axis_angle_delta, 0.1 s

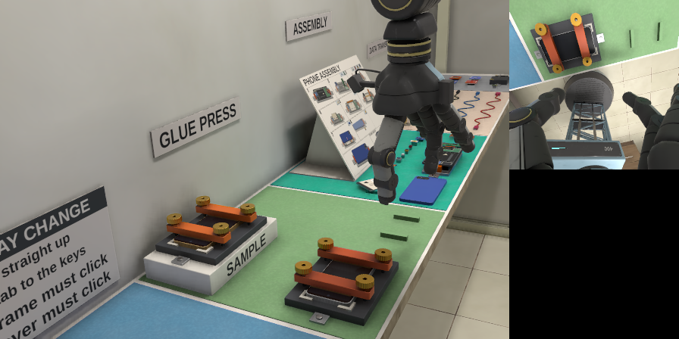R 485 48 1037, 0 -6 -100, 7 -100 6, 99, tips 0 -62 176, 30 125 157, 0 60 178, -30 125 157. Base. Camera 33 704 1334, 74 -58 -34, -64 -77 -7

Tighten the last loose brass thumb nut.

done
